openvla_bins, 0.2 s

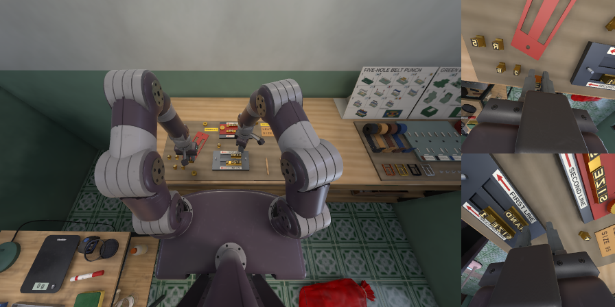R 65 -34 834, -1 47 88, 39 -81 44, 34. L -203 22 789, -2 46 89, 100 4 0, 15. Base. Head 0 62. Camera 794, 0 -47 -88

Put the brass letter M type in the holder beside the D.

153 109 138 129 141 153 93 167 121 132 130 88 51 25 128 128 128 128 128
